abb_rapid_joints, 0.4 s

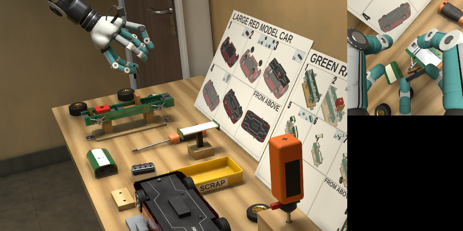R joints -37 18 121 -74 40 -67, 580 195 188, 66 -28 -70, -68 16 -71, 66, tips 0 -41 146, 39 -13 146, 24 33 147, -25 33 147, -39 -12 146. Torso joints 679. Base. Camera 219 -1282 628, 26 89 -38, 94 -32 -11
MoveAbsJ [-36.6,18.4,121.3,-74.4,39.8,-67.0], vmax, fine, tool0;
g_MoveTo 65.9;
Set_thumb [0.0,-40.8,146.4];
Set_index [38.5,-12.6,146.4];
Set_middle [23.8,33.0,146.5];
Set_ring [-24.5,33.3,146.5];
Set_little [-39.0,-12.3,146.2];
Set_torso [678.5];
Set_base [0.0,0.0,0.0];

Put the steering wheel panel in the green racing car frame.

g_MoveTo 51.3;
Set_thumb [0.0,-40.3,146.9];
Set_index [38.4,-12.6,146.5];
Set_middle [17.9,31.3,145.5];
Set_ring [-18.4,32.8,145.5];
Set_little [-38.3,-12.6,146.6];
Set_base [0.6,-15.5,0.0];
